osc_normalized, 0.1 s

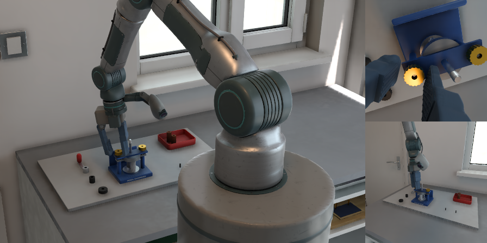R 601 68 107, -8 -12 -99, -53 -84 14, 32. Base. Camera -915 680 977, 80 -43 -43, -47 -88 1

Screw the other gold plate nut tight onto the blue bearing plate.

[0.019, 0.003, 0.005, 0.002, 0.005, 0.347, 0.28, 0.000, 0.000, 0.000]
